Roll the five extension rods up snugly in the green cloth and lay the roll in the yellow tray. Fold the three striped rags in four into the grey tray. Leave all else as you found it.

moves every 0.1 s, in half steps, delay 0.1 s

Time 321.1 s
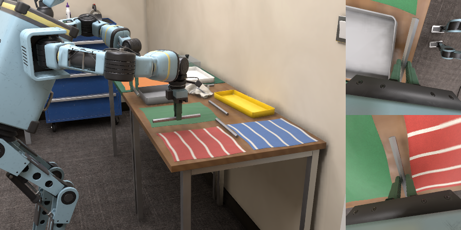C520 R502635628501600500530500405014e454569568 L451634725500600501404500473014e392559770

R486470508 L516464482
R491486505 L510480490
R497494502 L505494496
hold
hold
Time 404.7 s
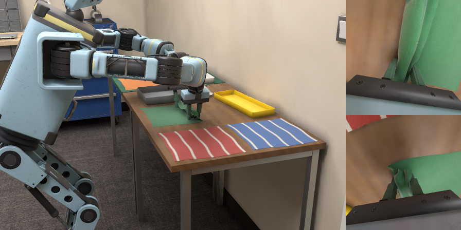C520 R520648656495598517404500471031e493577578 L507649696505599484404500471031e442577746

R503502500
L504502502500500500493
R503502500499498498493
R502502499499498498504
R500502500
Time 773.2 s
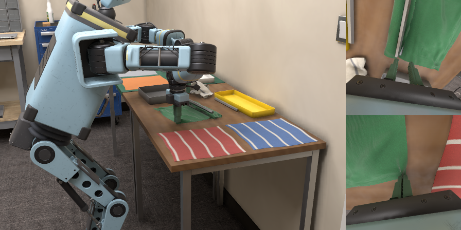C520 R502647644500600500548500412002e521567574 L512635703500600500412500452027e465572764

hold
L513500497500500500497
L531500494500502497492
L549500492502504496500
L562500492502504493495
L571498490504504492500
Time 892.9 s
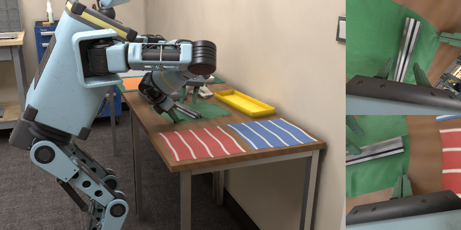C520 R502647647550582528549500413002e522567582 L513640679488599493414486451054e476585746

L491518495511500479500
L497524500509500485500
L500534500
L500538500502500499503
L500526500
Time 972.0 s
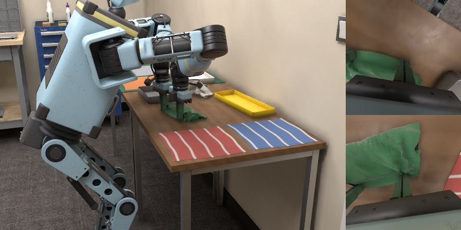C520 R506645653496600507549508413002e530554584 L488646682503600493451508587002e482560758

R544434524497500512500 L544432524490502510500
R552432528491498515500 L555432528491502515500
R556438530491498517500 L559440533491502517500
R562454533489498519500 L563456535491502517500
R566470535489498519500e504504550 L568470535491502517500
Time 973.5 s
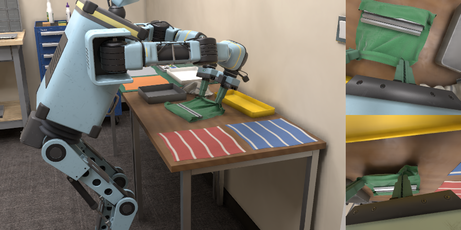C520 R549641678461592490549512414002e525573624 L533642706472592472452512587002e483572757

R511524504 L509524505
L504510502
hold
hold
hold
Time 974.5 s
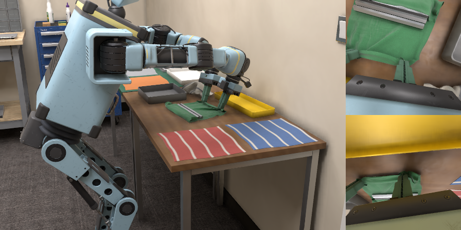C520 R551645678462592491549511413002e523576627 L535646707473592472452512587002e483574756

R500504500503502495500 L503502500502502496500
R500506500506506488500 L506506501505504491500
R500508497509510483500 L507508502510504484500
R498510497511512479500 L510510503512506480500
R499508498510512480500 L510508503511506481500
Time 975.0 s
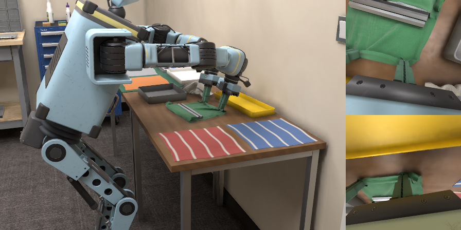C520 R551646678471596497546511412002e528572616 L536648707480595478455511588002e483572757

R499508498506508485500 L507506502509504485500
R500506500504504492500e505486486 L502504503504502492500
L501502502
hold
hold
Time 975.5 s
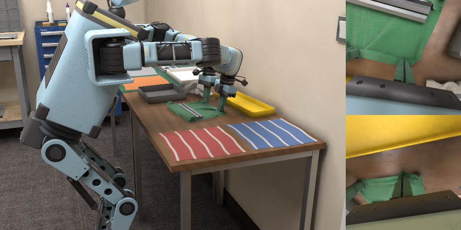C520 R551648678480598502542511410002e529569612 L537649708488598483458511590002e482571758

R503496498498500501510 L500500503502500499509
R503490495498500501515 L498494504502500499514
R503472490499502498500 L495474507503500498500e495474509
R499458486499502496518 L488456504505500496504e491462515
R491456476499500493500 L477456503505500496500e484464522
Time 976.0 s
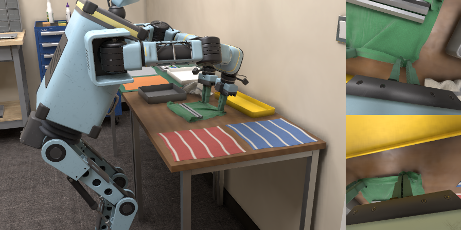C520 R551643677481598502541510409002e530565609 L536645709490598485458510590020e481567760

R480468468501500492521 L464468500505500496500e481470525
R472478461501500492500 L455476497505500493500
R467484458502500493500 L448482495505500493505
R461490457502500496500 L443492492505498496500
R461492457500502497503 L444494490503498498500
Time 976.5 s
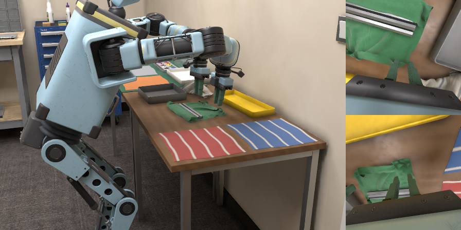C520 R545636667488599503542508410023e531556594 L525638708495599490459507591025e475560767

R466496463500502497500 L453498491503500498500
R473498473500500497500 L465498494
R485500487e497488490 L480500498
hold
hold
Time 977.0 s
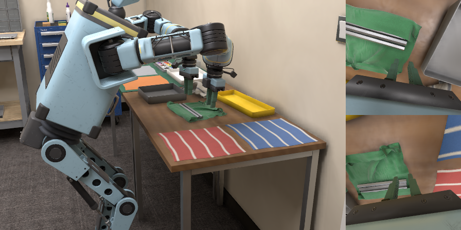C520 R538636660490599503542507409026e530552588 L515637706497600491458506591025e473558769

L502500499500500500500
R497500500 L499500498
R487500500498500497500 L491500492502500499500
R473502498498502494497 L482502484506502498497
R456506496497504490500 L472504474509504495500e514482482
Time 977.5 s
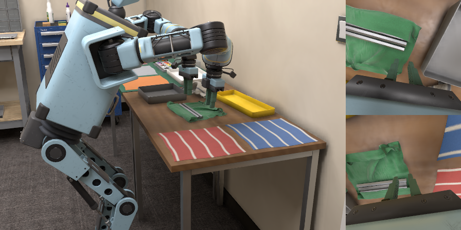C520 R536636660492600502542506409025e530551588 L514637705497600492458506591024e473558769

R445510495496504488500 L464510467511504494500
R441516496495502491500 L463516466509502495500
R442520494498502494500 L464520467506500498500
R453522496 L472522474
R466518496 L480518480
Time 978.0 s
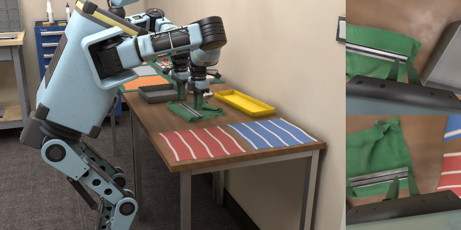C520 R522640659500600500539500408023e530549591 L505641697500600500460500592022e478557763

R483512498e499496508 L489512489
R494504499e498492507 L498504497
Re500500503
hold
hold
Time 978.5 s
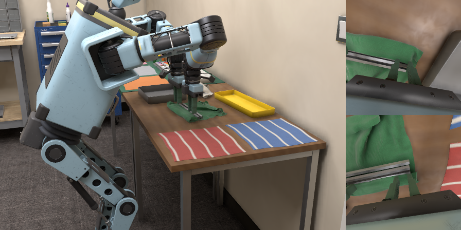C520 R519641658500600500539500408023e530548592 L504643695501600500460500592022e479558762

hold
hold
R499504498 L497504500
R497510500 L494510499
R496512498 L494514499
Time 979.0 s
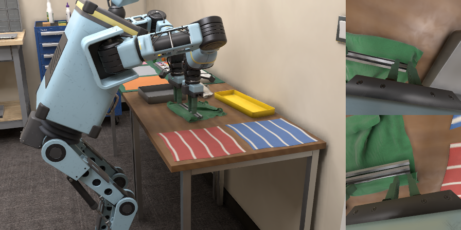C520 R519643658500600500539500408023e530549592 L503644695500600500460500592022e479558762

R497512500 L494512499
R497508500499498498500
R498502501
R500498500500500500500
hold
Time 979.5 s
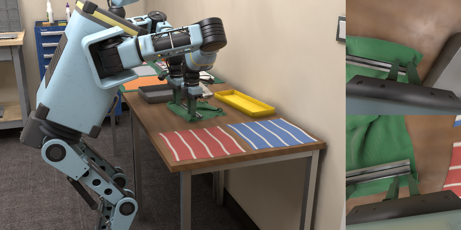C520 R518644658500600500540500408023e530550593 L502646695500600500460500592022e479559762

R500500500
R500502500 L500502500
R500504500 L500504500
R500504500 L500504500
R498504501500500500497 L500504500501500502496
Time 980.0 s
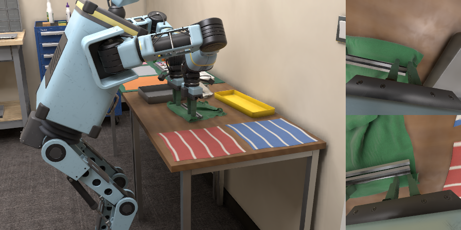C520 R518645658500600500540500408023e530550593 L502646695500600500460500592022e479560762

R500504503 L502504499
R498504504500500500493 L502504496500500500495
R498504504 L502504496
R498504504500500500496 L501504494500502500496
R498504504 L502504493
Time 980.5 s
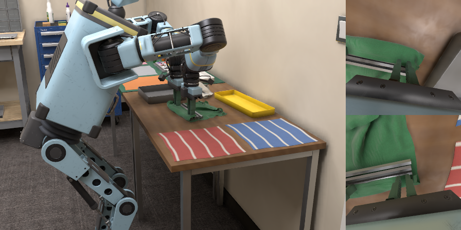C520 R518645659500600500540500408009e530551594 L503646694500600500461500592010e480560761

R498504504500500500497 L502504493500500500497
R498504504 L502504496
R498504504 L502504496500500500495
R498504504 L502504496
R498504504 L502504496
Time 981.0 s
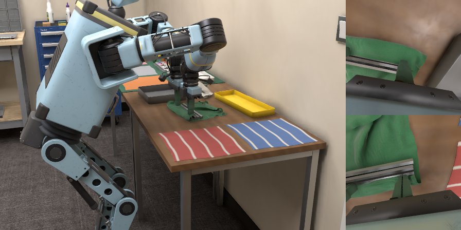C520 R517645660501600500540500408001e530551595 L503646693500600500461500592000e481560760

L500504497
hold
hold
hold
hold
R500500500
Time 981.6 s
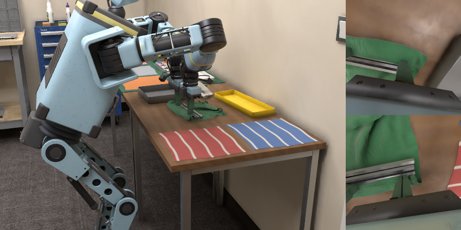C520 R517645660501600500540500408001e530551595 L503646692500600500461500592000e481560759

hold
hold
hold
R500500500500500500507 L500500500498500501500
L498496501496500501514
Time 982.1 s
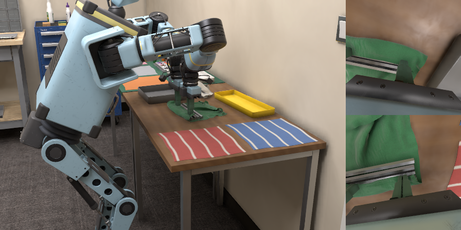C520 R517645661500600500540500408004e530551595 L503646692500600500461500592000e481560760

L498492504
R500502500500500500495 L496492508499500498522
L496498508
L496504508
L498508507
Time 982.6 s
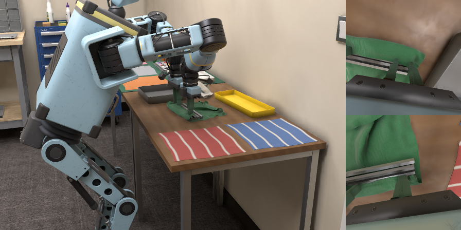C520 R517645661500600500540500408000e530551595 L503645694501600498461502592028e479560762

L500508503
L500506500
hold
hold
hold
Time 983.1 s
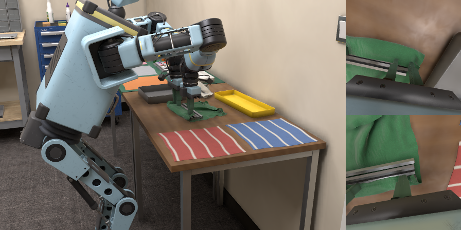C520 R517645660500600500540500408000e530551595 L502646694501600499461502592028e479560762

hold
L500504500
L500506500
hold
L500506500498500501490
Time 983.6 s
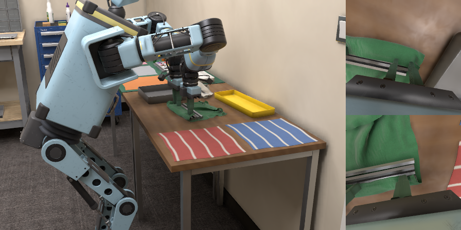C520 R517645660500600500540500408000e530551595 L502646694501600499461502592028e479560762

L500508497498500501490
L503508495500500500490
L504506492
L502506493500500500493
L502506493
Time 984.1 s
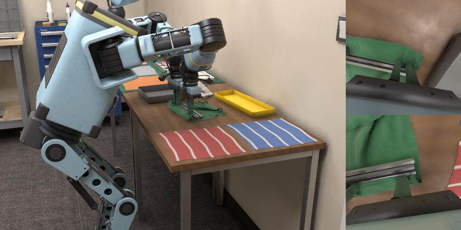C520 R517645660500600500540500408000e530551595 L503646693500600499461501592008e480560761

L502506493498500501495
L502508493
L502508493
L501506494
hold
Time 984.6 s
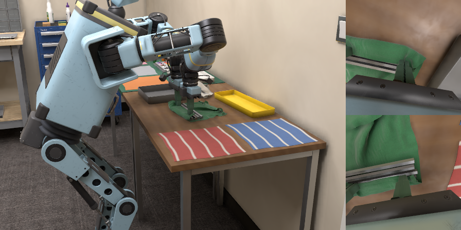C520 R517645660500600500540500408000e530551595 L504646692500600498461501592002e480561760

hold
hold
hold
R503496500
R502490499497502500514
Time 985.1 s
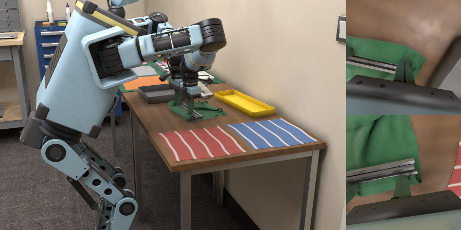C520 R517645660500600500540500408000e530551595 L504646692500600498461501592002e480561760

R504486492
R506486485498500501526
R510492480
R510500480
R505512486
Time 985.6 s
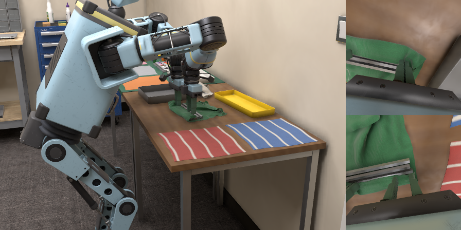C520 R518642657500600499539499408029e530549591 L504646692500600498461502592002e480561760

R501520494
R500516500
hold
hold
hold
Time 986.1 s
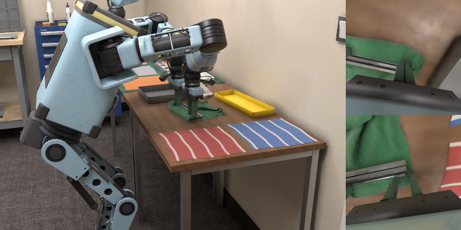C520 R519645656500600499539499408029e530551591 L504646692500600498461502592002e480561760

R500504500
hold
R502506499
R500506500500500500490
R500506503500500500490
R498506504499500498493
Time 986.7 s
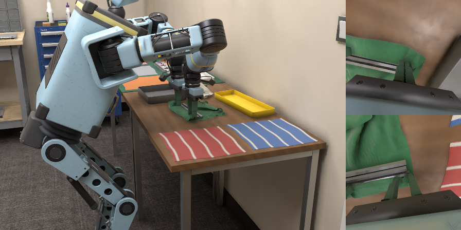C520 R519645656500600499539499408019e530551591 L504646692500600498461502592002e480561760

R498506504
R498506504498500501495
R498506507
R498506507500500500495
R498506507
